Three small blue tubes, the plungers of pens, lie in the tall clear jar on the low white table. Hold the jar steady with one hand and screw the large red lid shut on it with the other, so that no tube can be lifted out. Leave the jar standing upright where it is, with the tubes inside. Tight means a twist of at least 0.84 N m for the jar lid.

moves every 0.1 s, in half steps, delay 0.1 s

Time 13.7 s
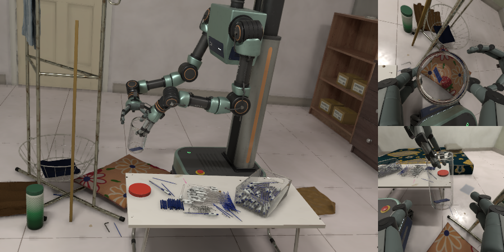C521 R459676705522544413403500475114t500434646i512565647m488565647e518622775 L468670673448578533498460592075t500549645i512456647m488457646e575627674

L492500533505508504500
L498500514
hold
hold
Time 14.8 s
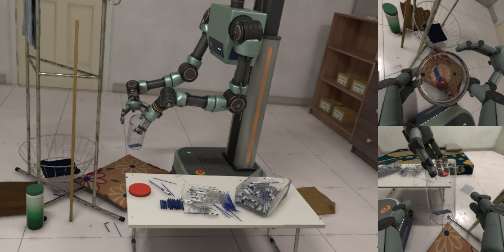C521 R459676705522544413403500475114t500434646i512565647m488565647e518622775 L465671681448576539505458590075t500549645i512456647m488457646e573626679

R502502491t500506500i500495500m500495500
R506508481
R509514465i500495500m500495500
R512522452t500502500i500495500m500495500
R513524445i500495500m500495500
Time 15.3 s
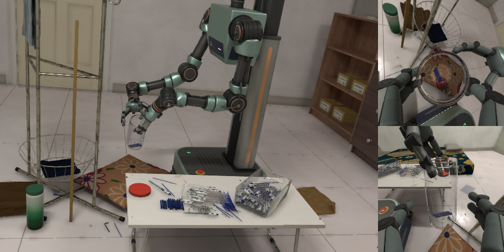C521 R460678701522544413403500475104t500439646i512560647m488560647e517622773 L465671681448576539505458590075t500549645i512456647m488457646e573626679

R512524447t500502500i500495500m500495500
R509516460t500503500i500495500m500495500
R508512475t500503500i500495500m500495500
R504504490t500504500i500495500m500495500
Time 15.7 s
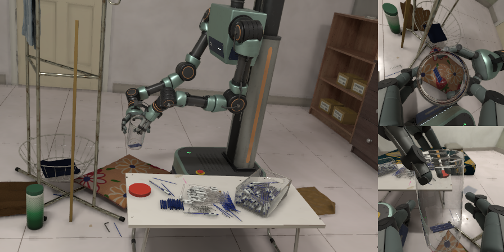C521 R462683690522544413403500475096t500442646i512554647m488554647e514619766 L465671681448576539505458590075t500549645i512456647m488457646e573626679

Rt500504500i500495500m500495500
Rt500504500i500495500m500495500
Rt500504500i500495500m500495500
Rt500504500i500495500m500495500
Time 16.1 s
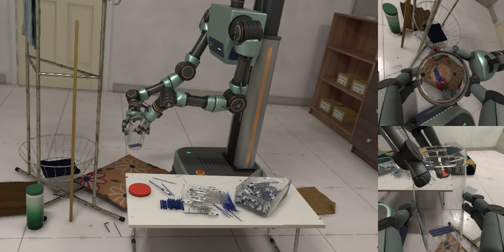C521 R462684689522544413403500475085t500446646i512548647m488548647e514619765 L465671681448576539505458590075t500549645i512456647m488457646e573626679

Rt500504500i500499500m500499500
Rt500507500i500495500m500495500
Rt500521499i500484499m500484499
Rt500534495i500473496m500473496
Rt500536494i500470496m500471496
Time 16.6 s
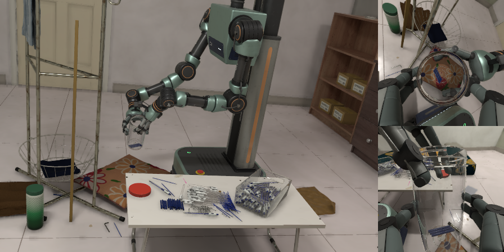C521 R462684689522544413403500475078t500450645i512546646m488546647e514619765 L465671681448576539505458590075t500549645i512457647m488457646e573626679

Rt500537492i500469494m500469494
Rt500537492i500469494m500469494
hold
Lm500508500
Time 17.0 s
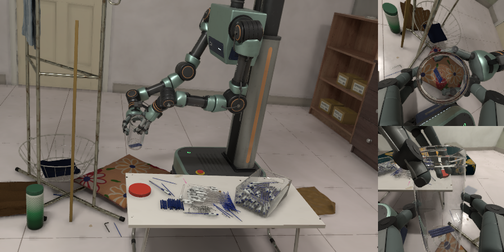C521 R462684689522544413403500475074t500453645i512544646m488544646e514619765 L465671681448576539505458590076t500550645i512457647m488457646e573626679

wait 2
Lt500493500i500505500m500504500
Lt500501500i500501500m500501500
Lt500502500i500499500m500499500
L503496500t500502500i500497500m500497500
L503488497t500503500i500496500m500496500
L504478490t500507500i500491500m500490500
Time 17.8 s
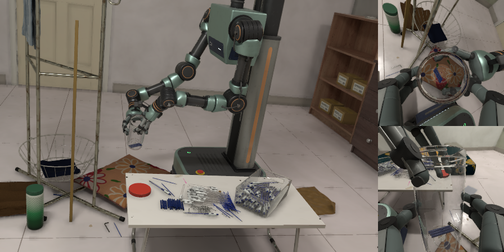C521 R462684689522544413403500475074t500453645i512544646m488544646e514619765 L466670681448576539505458590081t500553645i512454647m488455647e573626679

L506462478498500499500t500511500i500486500m500485500
L509454468t500507500
L509462453495496493500
L513482437493492486500
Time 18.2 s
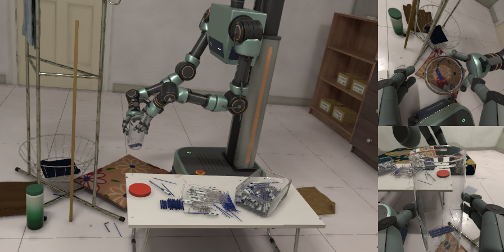C521 R462684689522544413403500475074t500453645i512544646m488544646e514619765 L467663675449577538504459591104t500562646i512441647m488441647e573627675

L514510422492490482500
L515534412488488477500
L515548407487486473500
L515552407487484473500
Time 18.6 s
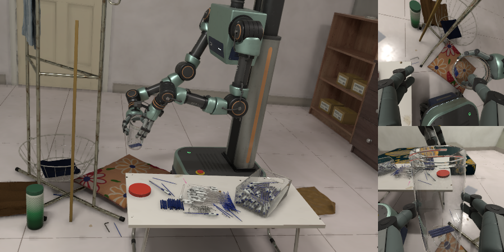C521 R462684689522544413403500475074t500453645i512544646m488544646e514619765 L470667658458586528491465593105t500562645i512440647m488440647e572627661

L515554404485484471500
L516554402484486473500
L516554402484486473500
L516554405485484471500
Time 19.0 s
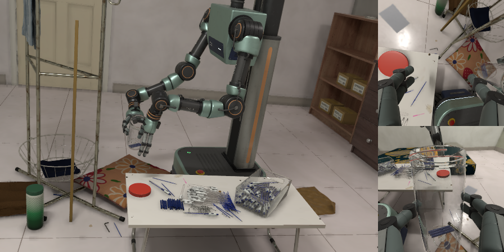C521 R462684689522544413403500475074t500453645i512544646m488544646e514619765 L473679637475596515475479594105t500562645i512440647m488440647e566624650

L515554407484484473500
L515554410485486474500
L514558420487490478500
L511560433490492484500
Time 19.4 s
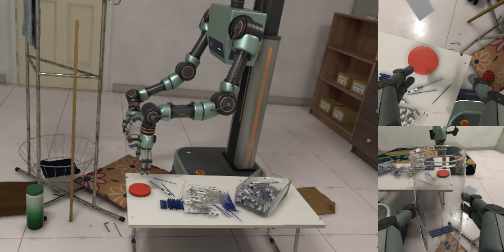C521 R462684689522544413403500475074t500453645i512544646m488544646e514619765 L477692616494600504462494592105t500562645i512440647m488440647e556621643

L509558450492494491500
L507552464
L506538481498500499500
L504522490
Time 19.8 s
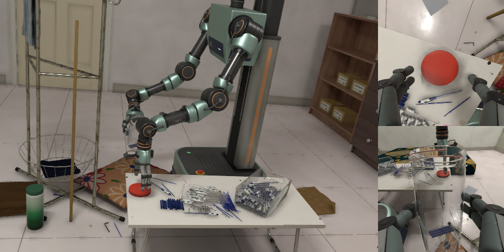C521 R462684689522544413403500475074t500453645i512544646m488544646e514619765 L479704606500600500459500591105t500562645i512440647m488440647e546616639

L503508497
hold
L502498501
hold
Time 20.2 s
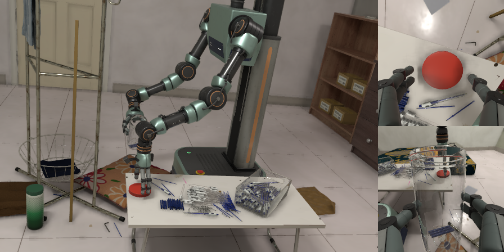C521 R462684689522544413403500475074t500453645i512544646m488544646e514619765 L479707605500600500459500591105t500562645i512440647m488440647e543615639

hold
L499502502
L500506503
L500508503
L502508504
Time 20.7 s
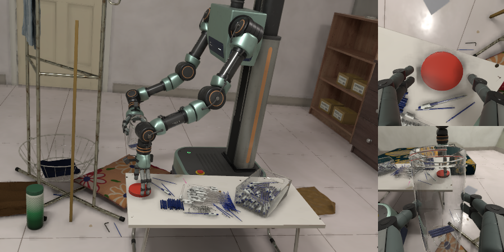C521 R462684689522544413403500475074t500453645i512544646m488544646e514619765 L479708605500600500459500591105t500562645i512440647m488440647e542614639

L502508504
L502508504502498501500
L500508503
L502508501
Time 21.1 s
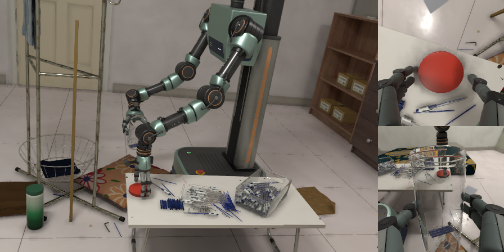C521 R462684689522544413403500475074t500453645i512544646m488544646e514619765 L479710606500600501458500591105t500562645i512440647m488440647e541614639

L502510501
L502510501
L500508500
L500508500
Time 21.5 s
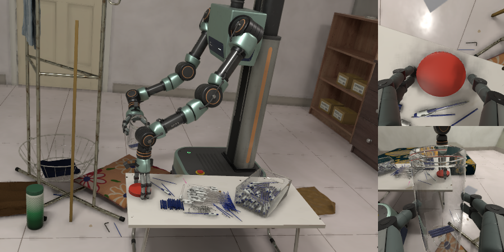C521 R462684689522544413403500475074t500453645i512544646m488544646e514619765 L479713606500600501458499591105t500562645i512440647m488440647e538612639

L502496501
L503496503
hold
hold
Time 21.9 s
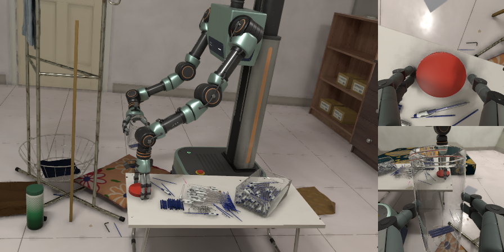C521 R462684689522544413403500475074t500453645i512544646m488544646e514619765 L479713606500600500458500591105t500562645i512439647m488439647e538612639

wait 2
Lt500497500i500502500m500502500
Lt500494500i500505500m500505500
Li500505500m500505500
Li500505500m500505500
Li500505500m500505500
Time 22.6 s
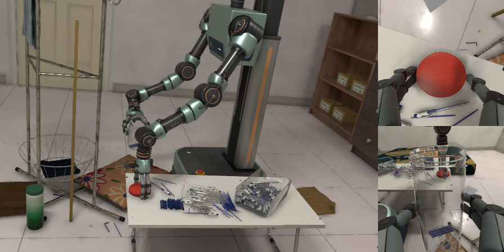C521 R462684689522544413403500475074t500453645i512544646m488544646e514619765 L479713606500600500458500591095t500556645i512444646m488444646e538612639

Lt500499500i500505500m500505500
Lt500498500i500506500m500505500
Lt500497500i500506500m500506500
Lt500496500i500506500m500506500
Lt500501500i500500501m500506500
Lt500494501i500505501m500504501
Lt500485500i500511500m500509500
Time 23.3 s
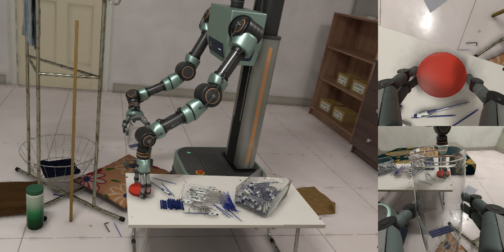C521 R462684689522544413403500475074t500453645i512544646m488544646e514619765 L479713606500600500458500591088t500556645i512450646m488451646e538612639

Lt500476499i500517499m500515499
Li500517499m500516499
Lt500477499i500519499m500518499
hold
hold
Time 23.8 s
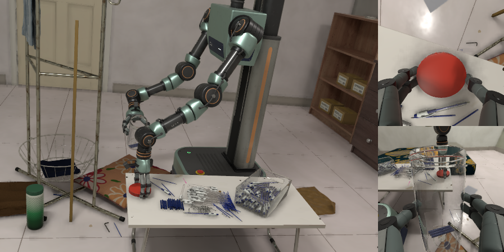C521 R462684689522544413403500475074t500453645i512544646m488544646e514619765 L479713606500600500458500591085t500553646i512451647m488452646e538612639

L502488501
L500476503
L501458508502502501500
L499442520506502502500
L496430539512504505500
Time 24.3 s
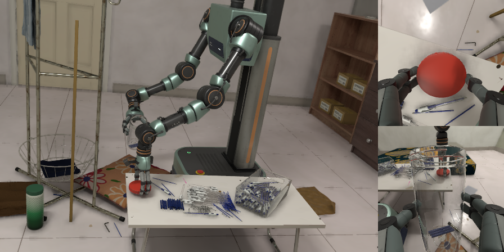C521 R462684689522544413403500475074t500453645i512544646m488544646e514619765 L479709607500600501459499591085t500553646i512451647m488452646e542615639

L492428554518506507500
L491430572523508507500
L489432583527508508500
L488434587529508509500
